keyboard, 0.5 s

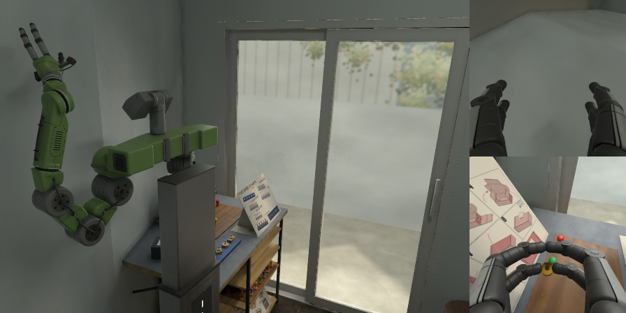R -162 926 2325, 7 56 83, 100 0 -8, 0, tips 18 -9 130, 18 4 130, -18 14 130, -18 -16 130. L -642 -3 1285, -40 -68 61, 17 60 78, 126, tips 18 74 147, 18 -74 147, -18 -74 147, -18 74 147. Base. Camera 1099, 0 28 96, 100 -2 0

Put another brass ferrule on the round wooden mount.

R> a18 f25 s66 k6 q31 l2 L> s1
